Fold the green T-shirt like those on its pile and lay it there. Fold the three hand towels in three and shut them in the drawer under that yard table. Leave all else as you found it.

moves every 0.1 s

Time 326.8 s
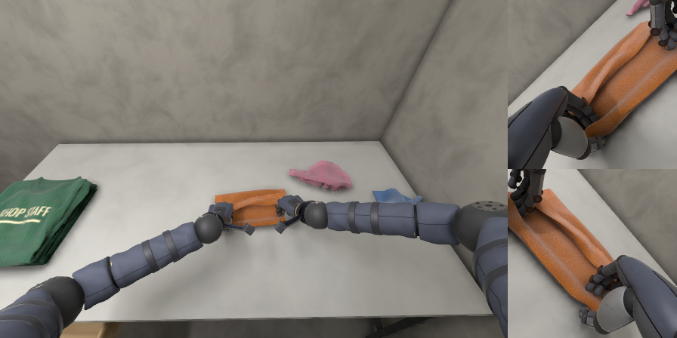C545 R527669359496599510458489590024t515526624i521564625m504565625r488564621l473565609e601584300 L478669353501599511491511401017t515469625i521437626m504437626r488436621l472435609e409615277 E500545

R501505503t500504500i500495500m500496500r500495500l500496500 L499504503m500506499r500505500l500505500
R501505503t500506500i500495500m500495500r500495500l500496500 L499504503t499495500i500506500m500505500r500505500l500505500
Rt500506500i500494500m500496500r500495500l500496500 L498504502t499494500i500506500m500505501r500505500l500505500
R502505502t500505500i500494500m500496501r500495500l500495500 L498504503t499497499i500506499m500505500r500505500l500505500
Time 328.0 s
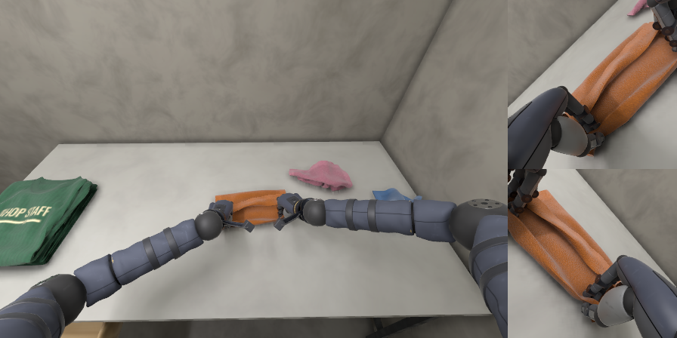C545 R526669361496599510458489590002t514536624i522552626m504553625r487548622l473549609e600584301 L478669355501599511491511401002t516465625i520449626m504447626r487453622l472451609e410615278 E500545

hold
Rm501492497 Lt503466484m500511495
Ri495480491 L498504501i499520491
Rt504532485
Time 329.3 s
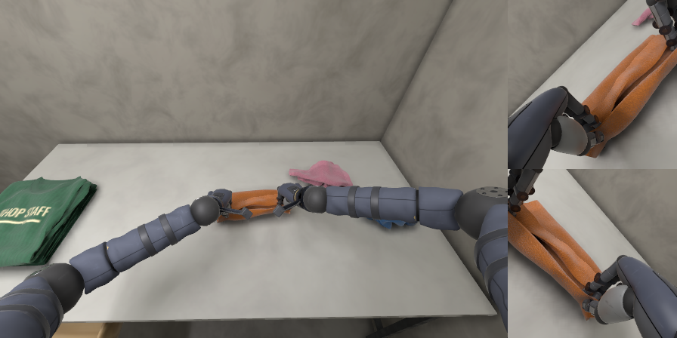C545 R526659366496599509461490591000t515538624i524554627m504553625r487548622l473549609e600577303 L477659359500599510488510401001t516464625i522449626m503448626r487453622l472451609e408610282 E500545

R499475508 L498475509
R499475506500501500500 L498475508500502500500
R500475505500502500500 L498475507500502500500e495487510
R500474504500502500500 L498474508
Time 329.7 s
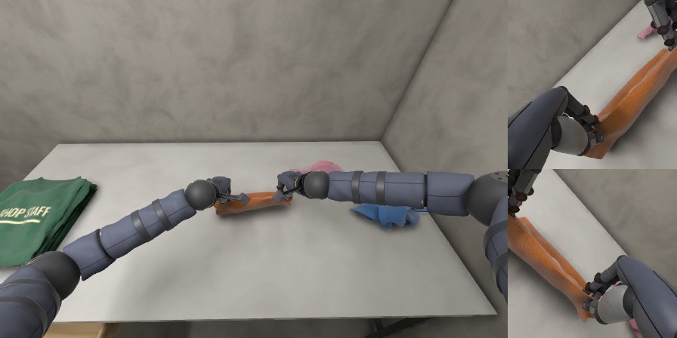C545 R525648368496599509463490592000t515538624i524554627m504553625r487548622l473549609e601570304 L476648363501599510486510402001t516464625i522449626m503448626r487453622l472451609e406606286 E500545

R500474504501502500500 L498474507501502500500
R499474503 L498474507
R499474503501501500500 L498474507501501500500
R499474503501502500500e502484501 L498474506501502500500
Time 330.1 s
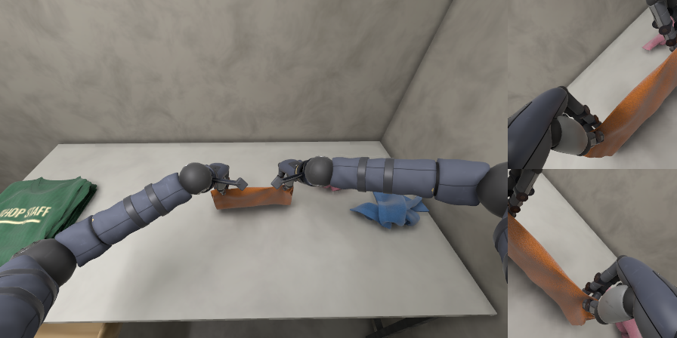C545 R525637370496599511465488593000t515539624i524554627m504553625r487548622l473549609e602564305 L476636366501599512484512402001t516464625i522449626m503448626r487453622l472451609e405601290 E500545

R499474502 L498474505
R499474502500501500500 L498474504500502500500
R500474502501502500500 L498474503
R500473501501502500500 L499473503501501500500
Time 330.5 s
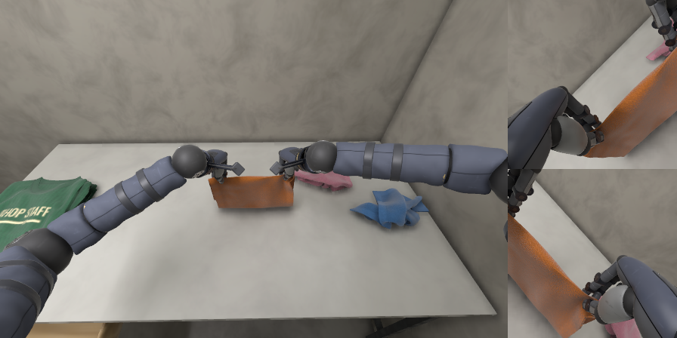C545 R525625371496599512468487594000t515539624i524554627m504553625r487548622l473549609e603558305 L475625368502599512481512403001t516464625i522449626m503448626r487453622l472451609e404596293 E500545

R500473500 L499474501501502500500
R501473499500501500500e502483499 L499473500e496486507
R500474499500502500500e501482499 L499473500500501500500
R500474499500502500500 L500473500500502500500
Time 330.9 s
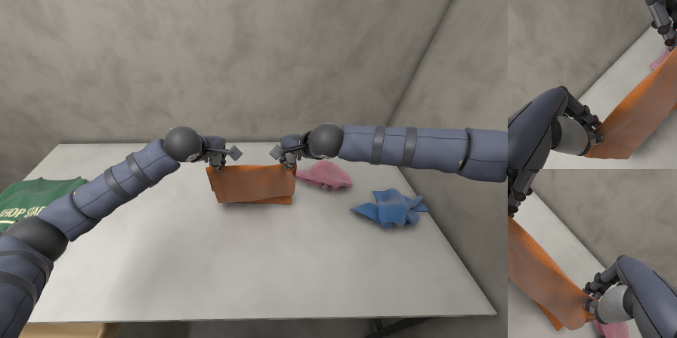C545 R524613371496599513470486594000t515539624i524554627m504553625r487548622l473549609e604551304 L475612368502599513479513403001t516464625i522449626m503448626r487453622l472451609e403591296 E500545

R501474498 L500473500
R501473497500501500500 L500473500500502500500
R501473497500502500500 L500474500
R500476497 L500476500500501500500
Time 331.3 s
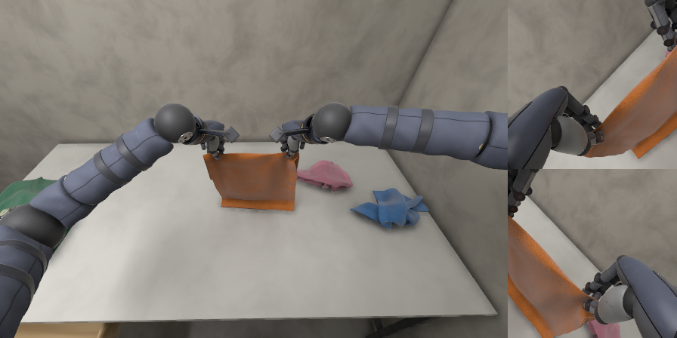C545 R524601370496599513472486595000t515539624i524554627m504553625r487548622l473549609e605545303 L475601368503599513476513404001t516464625i522449626m503448626r487453622l472451609e404586299 E500545

R500479497500501500500 L500479500500501500500
R501483497500501500500 L499484500500501500500
R501488498499501500500e499490499 L500488500500501500500
L500494500
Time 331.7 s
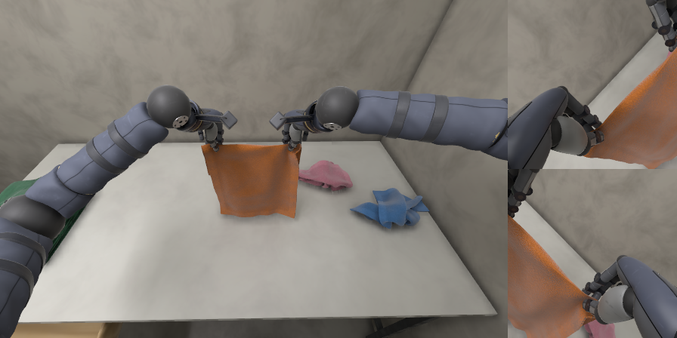C545 R525593369496599513473487596000t515539624i524554627m504554625r487548622l473549609e605541302 L475593368503599513475514404001t516464625i522449626m503448626r487453622l472451609e404582301 E500545

R500498500
hold
hold
hold
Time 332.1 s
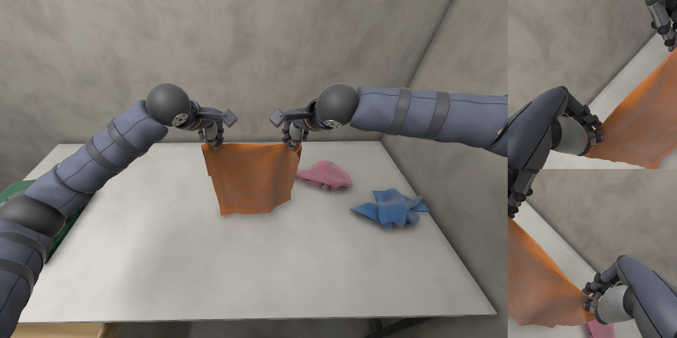C545 R525593368496599512474487596000t514539624i524554627m504554625r487548622l473549609e605541302 L475593368503599513475513404001t516464625i522449626m503448626r487453622l472451609e404582301 E500545

hold
hold
hold
hold
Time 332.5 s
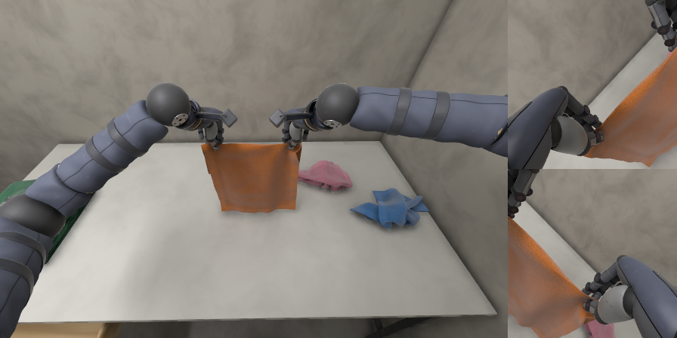C545 R525593368496599512474487596000t514539624i524554627m504554625r487548622l473549609e605541302 L475593368503599513475513404001t516464625i522449626m503448626r487453622l472451609e404582301 E500545

hold
hold
hold
hold
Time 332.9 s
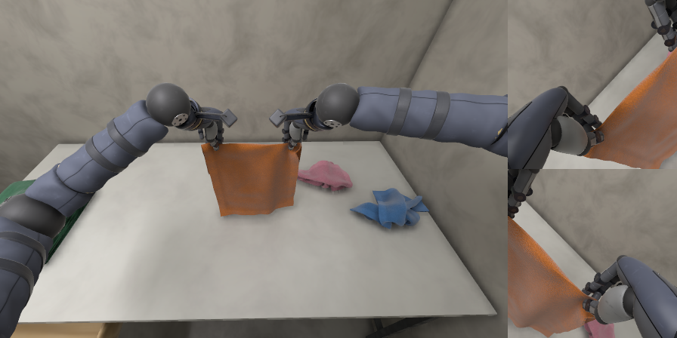C545 R524593368496599512474487596000t514539624i524554627m504554625r487548622l473549609e605541302 L475593368503599513475513404001t516464625i522449626m503448626r487453622l472451609e404582301 E500545

hold
hold
hold
hold
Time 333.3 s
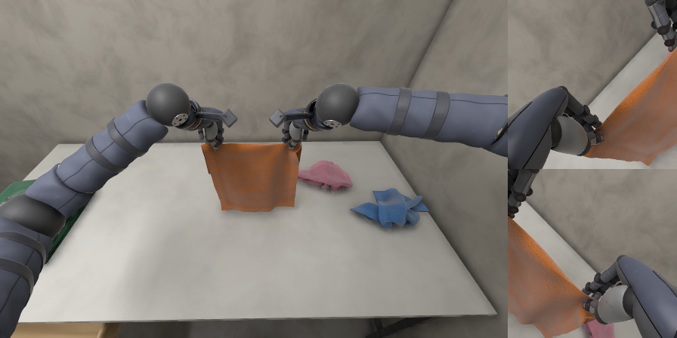C545 R524593368496599512474487596000t514539624i524554627m504554625r487548622l473549609e605541302 L475593368503599513475513404001t516464625i522449626m503448626r487453622l472451609e404582301 E500545

hold
hold
hold
hold
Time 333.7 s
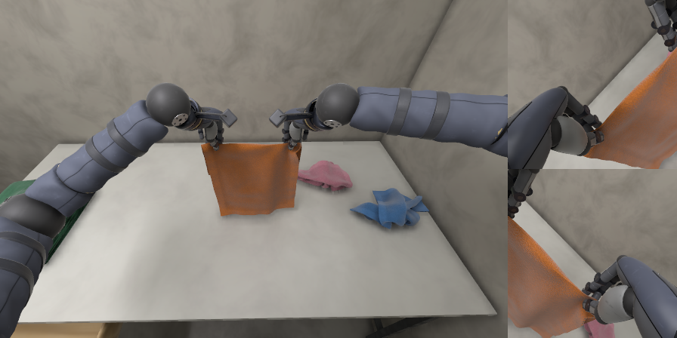C545 R524593368496599512474487596000t514539624i524554627m504554625r487548622l473549609e605541302 L475593368503599513475513404001t516464625i522449626m503448626r487453622l472451609e404582301 E500545

hold
hold
hold
hold
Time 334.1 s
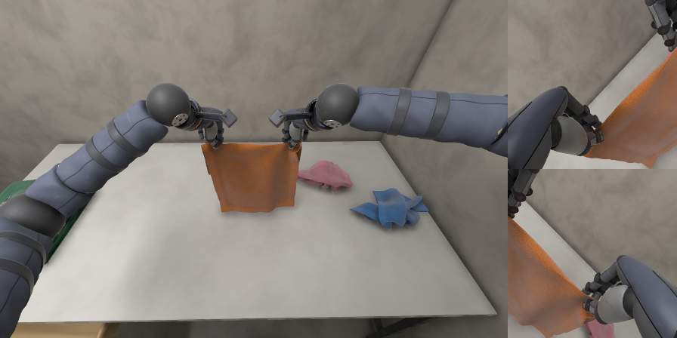C545 R524593368496599512474487596000t514539624i524554627m504554625r487548622l473549609e605541302 L475593368503599513475513404001t516464625i522449626m503448626r487453622l472451609e404582301 E500545

hold
hold
hold
hold
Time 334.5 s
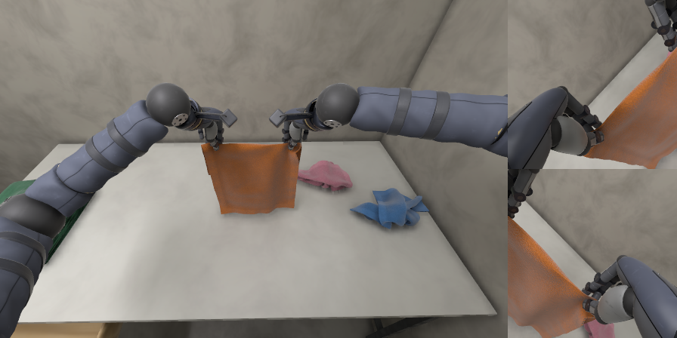C545 R524593368496599512474487596000t514539624i524554627m504554625r487548622l473549609e605541302 L475593368503599513475513404001t516464625i522449626m503448626r487453622l472451609e404582301 E500545

hold
hold
hold
hold
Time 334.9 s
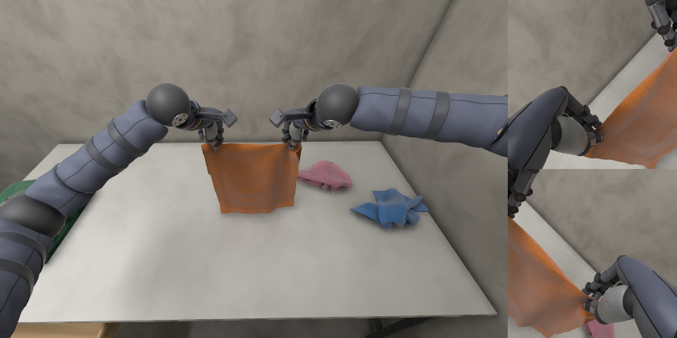C545 R524593368496599512474487596000t514539624i524554627m504554625r487548622l473549609e605541302 L475593368503599513475513404001t516464625i522449626m503448626r487453622l472451609e404582301 E500545

hold
hold
hold
hold
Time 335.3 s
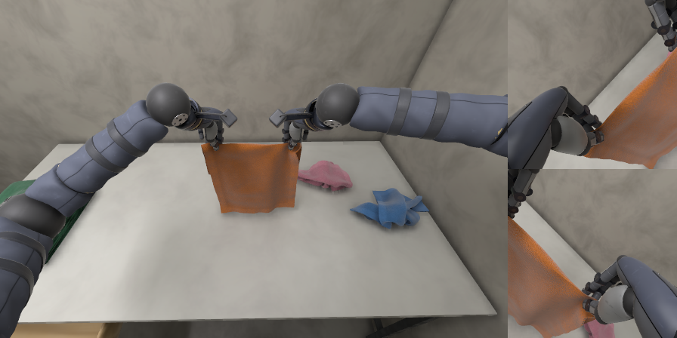C545 R524593368496599512474487596000t514539624i524554627m504554625r487548622l473549609e605541302 L475593368503599513475513404001t516464625i522449626m503448626r487453622l472451609e404582301 E500545

hold
hold
hold
hold
hold
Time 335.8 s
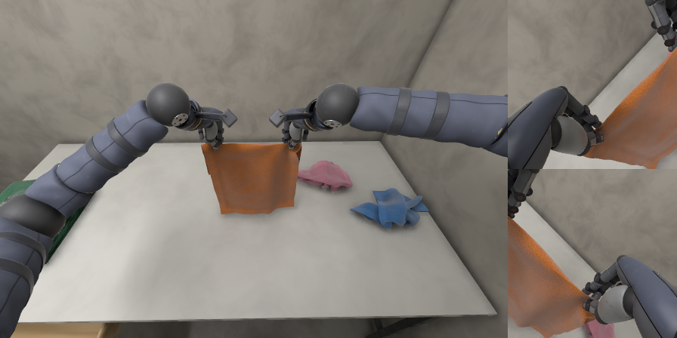C545 R524593368496599512474487596000t514539624i524554627m504554625r487548622l473549609e605541302 L475593368503599513475513404001t516464625i522449626m503448626r487453622l472451609e404582301 E500545

R501499496 L500499496
R502498492 L501498492
R503496487 L502496486
R504494482501501500500 L503494482500499500500
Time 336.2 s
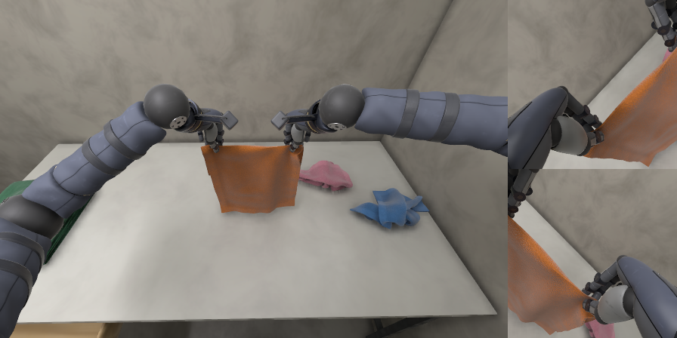C545 R525592364496599513474487596000t514539624i524554627m504554625r487548622l473549609e607540301 L476591364503599513475514404001t516464625i522449626m503448626r487453622l472451609e404582300 E500545

R505492479 L504493479
R505492477 L505493477
R505492477 L505493477e497496500
R504493477500501500500 L504493477
